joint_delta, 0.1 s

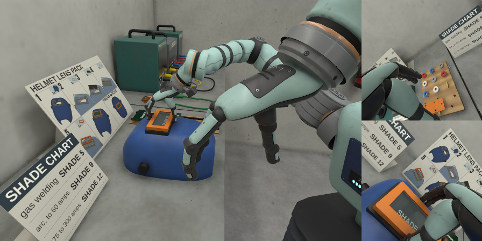R joints 122 102 -103 115 97 -79 86, 526 -394 159, 2 -1 -100, 94 -35 2, 70, tips 13 -2 105, 18 80 105, 3 80 105. L joints 131 54 -67 98 131 -121 114, 496 53 337, 0 0 -100, -100 0 0, 81, tips 13 10 103, 18 -89 104, 3 -90 105. Torso joints 167. Base. Camera 598 237 497, -18 -86 -48, -98 19 3

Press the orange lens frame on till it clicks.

R500500500500500500500502t500500500i500502500m500502500
